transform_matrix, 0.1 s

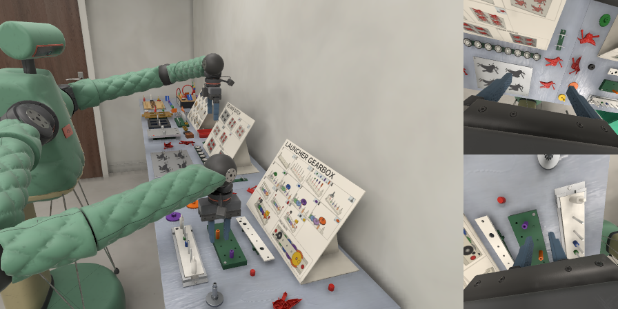R 626 -578 81, 0 0 -100, -100 -3 0, 31. L 730 -24 299, 0 0 -100, 0 -100 0, 110. Base. Camera 452 -1259 613, 27 89 -37, 96 -28 3
right matrix: 0.029 -1.000 -0.001 0.626 -1.000 -0.029 -0.001 -0.578 0.001 0.001 -1.000 0.081; gripper: 0.031
left matrix: 1.000 0.000 -0.002 0.730 0.000 -1.000 0.004 -0.024 -0.002 -0.004 -1.000 0.299; gripper: 0.110
base: 0.000 0.000 0.000

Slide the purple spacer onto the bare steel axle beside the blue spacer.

right matrix: 0.029 -1.000 0.004 0.653 -1.000 -0.029 -0.007 -0.595 0.007 -0.004 -1.000 0.065
left matrix: 1.000 0.000 -0.002 0.730 0.001 -1.000 0.002 -0.024 -0.002 -0.002 -1.000 0.300
